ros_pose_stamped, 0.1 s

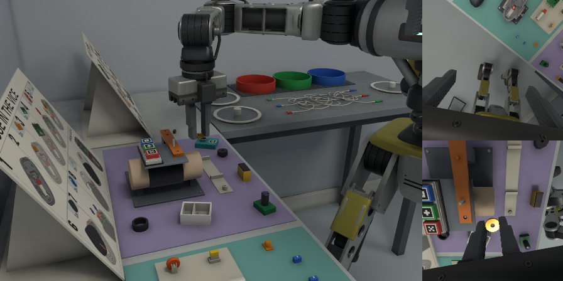R 403 -316 138, 0 0 -100, -98 18 0, 21. L 382 130 391, 0 0 -100, 0 -100 0, 110. Base. Camera 888 267 454, -61 -68 -41, -74 67 -1
right_pose: {position: {x: 0.4029, y: -0.3155, z: 0.1383}, orientation: {x: -0.639, y: 0.769, z: 0.000, w: 0.002}}
right_gripper: {position: 0.0205}
left_pose: {position: {x: 0.3821, y: 0.1303, z: 0.3907}, orientation: {x: 1.000, y: 0.000, z: 0.000, w: 0.000}}
left_gripper: {position: 0.1100}
base: {forward: 0.0000, left: 0.0000, turn_left: 0.000}

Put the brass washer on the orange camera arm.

right_pose: {position: {x: 0.4249, y: -0.3469, z: 0.1483}, orientation: {x: -0.649, y: 0.761, z: 0.000, w: 0.002}}
right_gripper: {position: 0.0000}
left_pose: {position: {x: 0.3822, y: 0.1304, z: 0.3907}, orientation: {x: 1.000, y: 0.001, z: 0.000, w: 0.000}}
base: {forward: -0.0002, left: 0.0000, turn_left: 0.000}
